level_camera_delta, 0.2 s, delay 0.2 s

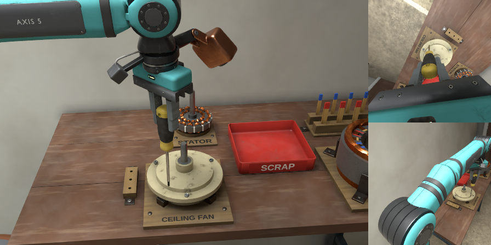R -46 391 625, 3 100 5, -74 -1 68, 31. Camera 639, -1 53 84, 100 3 0

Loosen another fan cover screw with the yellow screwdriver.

R535515492498623499491
